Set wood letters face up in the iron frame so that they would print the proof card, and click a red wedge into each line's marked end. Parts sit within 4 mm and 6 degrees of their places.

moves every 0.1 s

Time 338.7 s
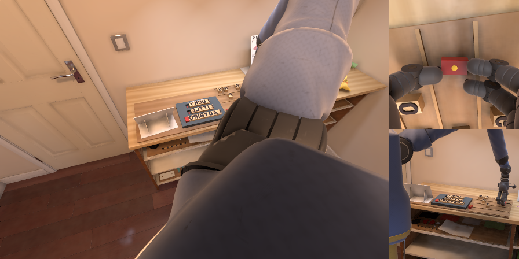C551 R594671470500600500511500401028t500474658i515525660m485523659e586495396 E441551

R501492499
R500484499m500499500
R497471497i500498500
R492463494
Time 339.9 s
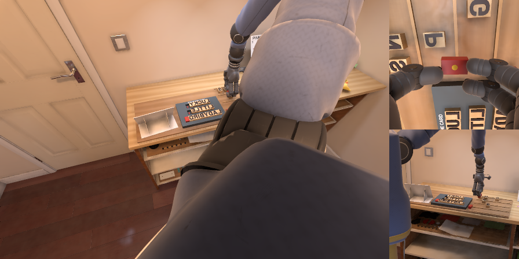C551 R550656449500600500518500402027t500474659i515525660m485522659e577477390 E441551

R439499470500497501500
R437499469500497501500
R438498468499497500500e485509513
R438498468499496500500e482510514
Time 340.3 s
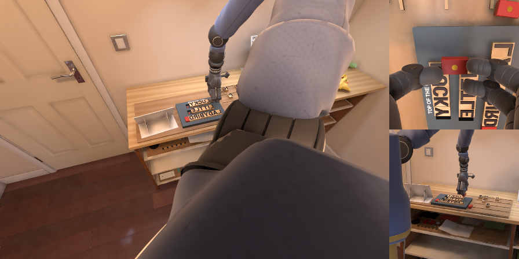C551 R523657436501600500523500403027t500474659i515525660m485522659e571478393 E441551

R438499469e481513516
R439499469500497501500e481514516
R441499470500497501500e478516517
R447501472500497501500e476517517
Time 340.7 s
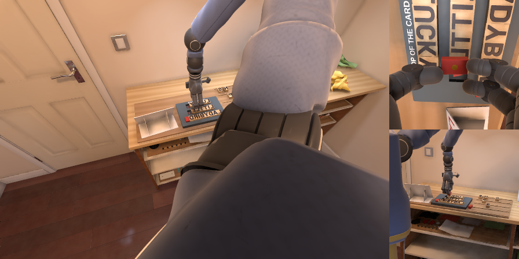C551 R497657424500600501527500404027t500474659i515525660m485522659e562482399 E441551

R460506479499498501500
R476510487
R489513494500499501500
R497513498
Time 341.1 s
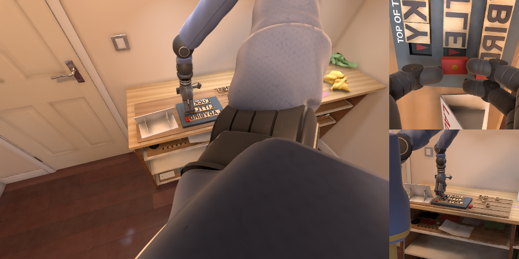C551 R488662419500600500529500404027t500474659i515525660m485522659e555488405 E441551

R500509499
R501505498
hold
hold
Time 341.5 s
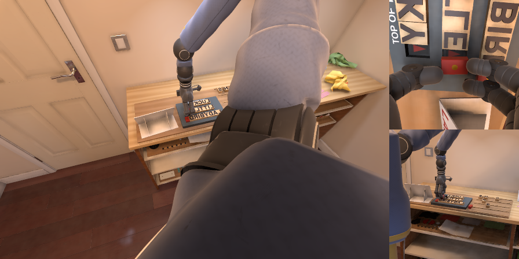C551 R488665419500600500529500404027t500474659i515525660m485522659e554491406 E441551

hold
R501498500500502499500
R502499501500505496500
R503500501500506496500
R503501500
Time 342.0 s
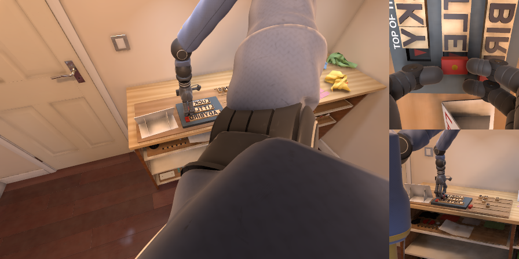C551 R489665420504600500523499403027t500474659i515525660m485522659e551491407 E441551

R504501500501501499500
R503502499
R501503498
R500504499
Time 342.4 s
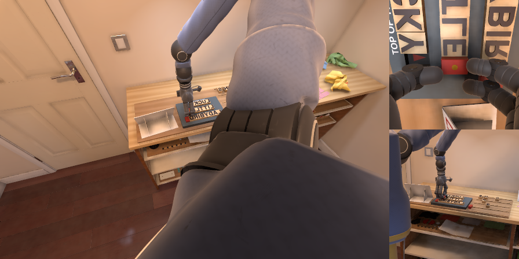C551 R490666420505600501522500403027t500474659i515525660m485522659e551492407 E441551

R500503499
R500503499
R500501499
R500500499
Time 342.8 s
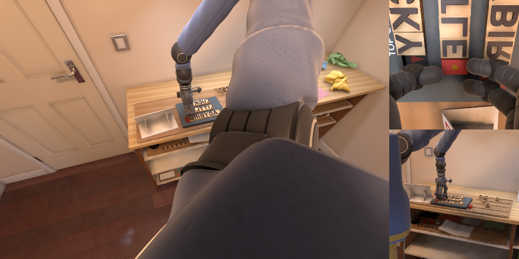C551 R490668420505600501523499403027t500474659i515525660m485522659e551493408 E441551

R500498499
R500498499
Ri500496499m500499500
hold
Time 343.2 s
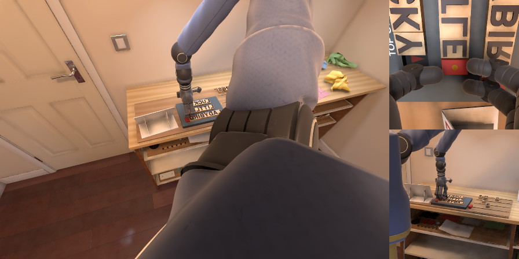C551 R490668420505600501523499403027t500474659i515525660m485522659e551493408 E441551

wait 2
Ri500498499
Rt500501500i500499500
Rt500499500i500501500m500502500
Rt500498500i500502500
Rm500502500
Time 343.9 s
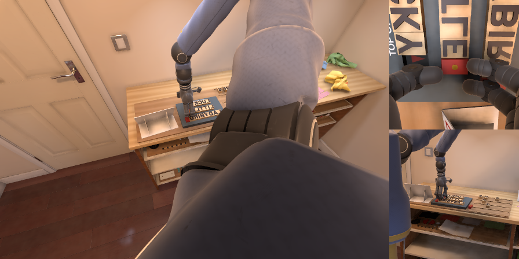C551 R490668420505600501523500403028t500474659i515525660m485523659e551493408 E441551

hold
R500497498500498501500t500499500
R499494496499495504500
R499492494499494505500t500506500i500495500m500496501
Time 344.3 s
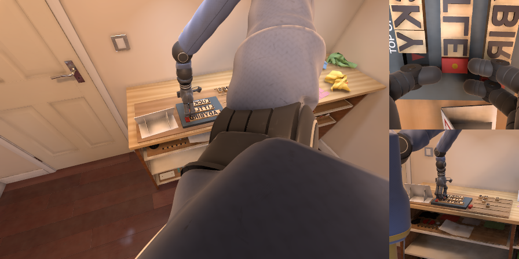C551 R490667420502600500526500403031t500472659i515527660m485524659e553493407 E441551

R501493495500496503500
Ri500495500m500496501
Rt500503500i500495500m500496501
R499500499t500502500i500495500m500497500
